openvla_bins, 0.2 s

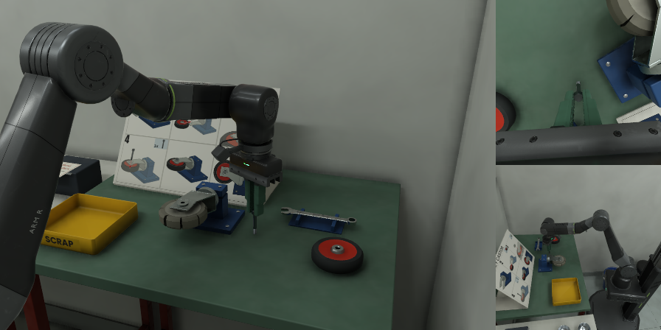R 16 91 966, 0 92 38, -69 -27 67, 12. Base. Camera 518, 0 -92 -38

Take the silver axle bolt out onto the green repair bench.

128 130 128 128 128 128 0 128 128 128
